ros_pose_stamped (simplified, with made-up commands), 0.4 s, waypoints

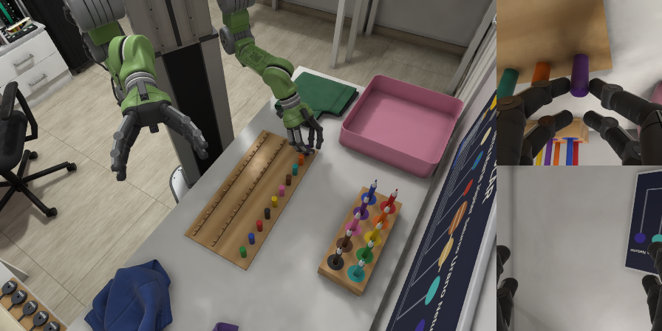R 534 -192 1185, 97 -11 -21, 9 99 -10, 126, tips 18 -74 147, 18 74 147, -18 74 147, -18 -74 147. L 391 236 815, 57 15 -81, -26 97 0, 15, tips 18 15 146, 18 -16 147, -18 -14 147, -18 12 147. Base. Camera 942 -183 1634, -57 21 -80, 43 90 -7
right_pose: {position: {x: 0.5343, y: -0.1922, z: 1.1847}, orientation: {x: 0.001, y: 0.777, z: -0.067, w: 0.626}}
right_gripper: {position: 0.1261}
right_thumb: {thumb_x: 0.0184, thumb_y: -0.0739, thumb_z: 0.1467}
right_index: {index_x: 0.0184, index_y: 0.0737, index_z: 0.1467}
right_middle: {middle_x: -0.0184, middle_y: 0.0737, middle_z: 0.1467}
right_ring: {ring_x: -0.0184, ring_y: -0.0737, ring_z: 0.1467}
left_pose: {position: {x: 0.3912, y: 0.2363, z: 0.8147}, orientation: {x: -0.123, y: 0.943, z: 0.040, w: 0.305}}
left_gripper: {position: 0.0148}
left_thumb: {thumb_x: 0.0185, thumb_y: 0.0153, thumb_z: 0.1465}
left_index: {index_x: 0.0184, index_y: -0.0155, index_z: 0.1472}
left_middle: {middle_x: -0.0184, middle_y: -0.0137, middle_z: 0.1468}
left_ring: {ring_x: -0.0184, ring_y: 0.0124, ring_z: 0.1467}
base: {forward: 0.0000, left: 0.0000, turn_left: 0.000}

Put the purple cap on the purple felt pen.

right_pose: {position: {x: 0.5344, y: -0.1922, z: 1.1847}, orientation: {x: 0.001, y: 0.777, z: -0.067, w: 0.626}}
right_ring: {ring_x: -0.0184, ring_y: -0.0736, ring_z: 0.1467}
left_pose: {position: {x: 0.3973, y: 0.2363, z: 0.8493}, orientation: {x: -0.128, y: 0.943, z: 0.042, w: 0.305}}
left_gripper: {position: 0.0000}
left_thumb: {thumb_x: 0.0185, thumb_y: -0.0004, thumb_z: 0.1402}
left_index: {index_x: 0.0184, index_y: 0.0045, index_z: 0.1382}
left_middle: {middle_x: -0.0184, middle_y: 0.0031, middle_z: 0.1386}
left_ring: {ring_x: -0.0184, ring_y: -0.0062, ring_z: 0.1373}
base: {forward: -0.0001, left: -0.0001, turn_left: 0.000}
